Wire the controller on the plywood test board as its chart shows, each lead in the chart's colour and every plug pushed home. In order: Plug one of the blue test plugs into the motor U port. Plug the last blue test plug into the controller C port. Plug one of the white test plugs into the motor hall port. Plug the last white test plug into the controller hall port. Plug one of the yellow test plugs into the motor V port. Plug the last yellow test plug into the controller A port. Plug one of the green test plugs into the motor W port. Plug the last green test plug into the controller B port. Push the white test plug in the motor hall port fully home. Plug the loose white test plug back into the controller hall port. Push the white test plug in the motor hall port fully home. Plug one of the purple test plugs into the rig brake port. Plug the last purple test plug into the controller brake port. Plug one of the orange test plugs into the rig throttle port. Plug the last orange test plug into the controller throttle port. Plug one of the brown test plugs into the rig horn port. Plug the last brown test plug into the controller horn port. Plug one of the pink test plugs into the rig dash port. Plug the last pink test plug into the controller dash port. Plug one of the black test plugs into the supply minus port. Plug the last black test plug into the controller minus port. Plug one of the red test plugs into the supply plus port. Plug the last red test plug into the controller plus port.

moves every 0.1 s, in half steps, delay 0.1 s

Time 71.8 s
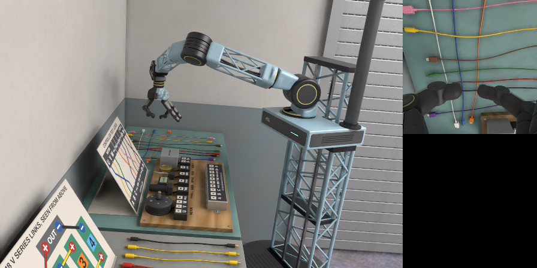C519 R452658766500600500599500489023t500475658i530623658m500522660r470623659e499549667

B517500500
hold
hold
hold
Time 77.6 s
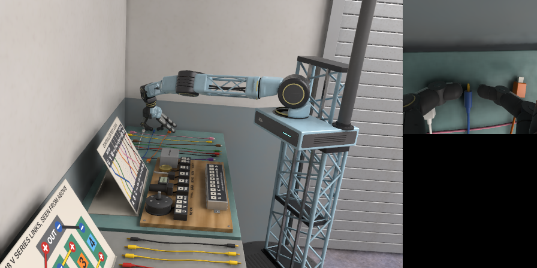C519 R446696824515595527599487492022t500476658i530623658m500522660r470623659e494596712

Rt500499501
R501500496
hold
hold
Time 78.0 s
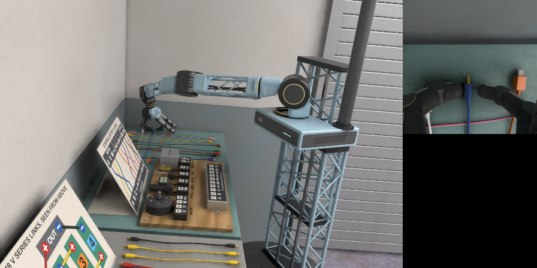C519 R446696821515595527599487492022t500476658i530623658m500522660r470623659e493596708

Rt500501500m500499500r500502498
R500502500t500504500m500496500
Rt500505500m500495500
Rm500495500
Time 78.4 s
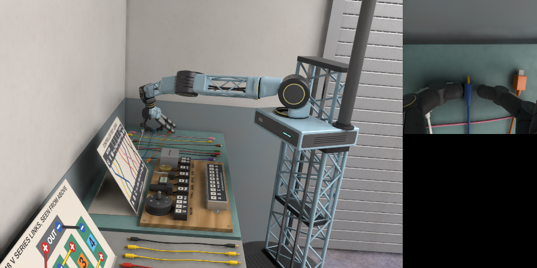C519 R446696821515595527599487492019t500478658i530623658m500520660r470622659e493596708

Rt500504500m500495500
Rt500503500m500495500
Rt500503500m500495500
Rt500503500m500495500
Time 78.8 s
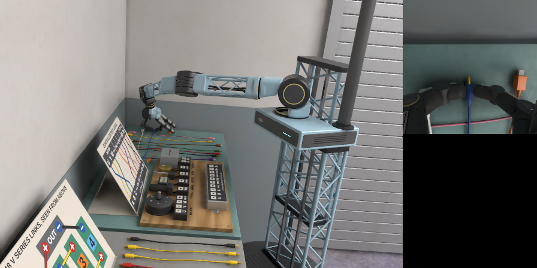C519 R446696821515595527599486492009t500482658i530623658m500514660r470622659e493596708

Rt500504500m500499500
Rt500500499i500501499m500498498r500502498
Rt500501498i500498502m500495497r500499500
Ri500496504r500497502
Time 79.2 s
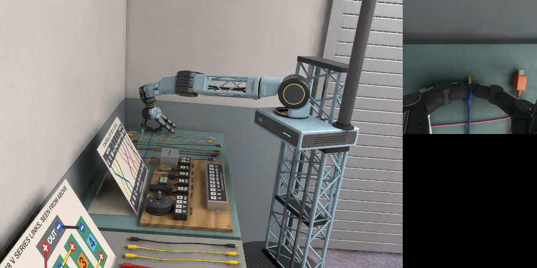C519 R446696821515595527599486492006t500483658i530623658m500513660r470622660e493596708

Rt500503499i500495504r500497503
R500500500i500495504m500495498r500499501
Ri500494505r500498501
Rt500502499i500492506m500497499r500497502
